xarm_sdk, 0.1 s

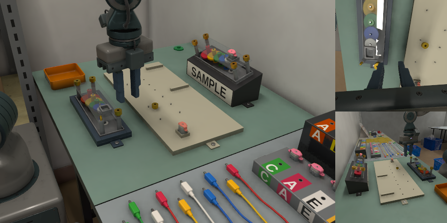R 353 -82 914, 0 0 -100, 98 18 0, 28. Camera 112 -695 1275, 41 74 -53, 88 -48 1
arm.set_servo_cartesian([352.9, -82.5, 913.6, -179.8, 0.1, 100.3])
arm.set_gripper_position(215)

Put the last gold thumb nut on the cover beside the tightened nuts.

arm.set_servo_cartesian([382.0, -70.2, 911.6, -180.1, -0.3, 126.3])
